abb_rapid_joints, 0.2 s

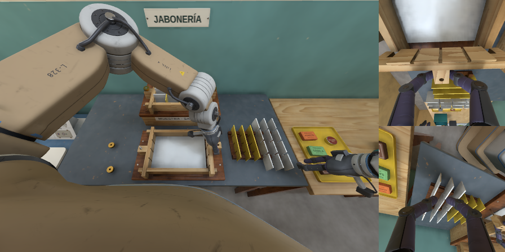R joints 66 79 -73 128 -67 -12 9, 330 -364 132, 28 20 -94, -58 82 0, 16, tips 0 -16 146, 0 16 147. L joints 97 -3 -117 98 -45 -5 25, 332 -39 100, 7 -32 -95, 97 26 -1, 23, tips 0 19 145, 0 -20 146. Torso joints 588. Base. Head 15 57. Camera 84 15 604, 52 14 -84, 26 -97 0
T_ROB_R: MoveAbsJ [65.7,78.8,-72.9,127.9,-67.4,-12.2,9.4], vmax, fine, tool0;
T_ROB_R: g_MoveTo 15.8;
T_ROB_R: Set_thumb [0.0,-16.5,145.7];
T_ROB_R: Set_index [0.0,15.9,146.8];
T_ROB_L: MoveAbsJ [96.9,-3.5,-116.9,97.6,-44.7,-4.7,25.0], vmax, fine, tool0;
T_ROB_L: g_MoveTo 23.3;
T_ROB_L: Set_thumb [0.0,19.4,145.2];
T_ROB_L: Set_index [0.0,-20.4,145.7];
Set_torso [588.1];
Set_base [0.0,0.0,0.0];
Set_head [15.0,57.0];

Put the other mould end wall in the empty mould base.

T_ROB_R: g_MoveTo 15.5;
T_ROB_R: Set_thumb [0.0,-16.3,145.8];
T_ROB_R: Set_index [0.0,15.6,146.9];
T_ROB_L: MoveAbsJ [95.7,-3.8,-117.6,96.6,-44.2,-5.3,24.3], vmax, fine, tool0;
T_ROB_L: g_MoveTo 8.7;
T_ROB_L: Set_thumb [0.0,-5.4,133.3];
T_ROB_L: Set_index [0.0,15.6,126.7];
